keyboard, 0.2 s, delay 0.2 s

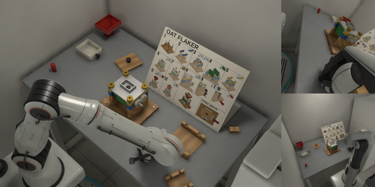R -5 1223 662, -7 100 -2, -25 0 97, 12, tips 21 48 176, 34 83 178, 9 81 177, -14 58 81, -31 59 73. Base. Camera 2101, -1 78 63, 100 2 0

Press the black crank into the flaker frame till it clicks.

> d1 r17 w8 i2 e4 j5 x12
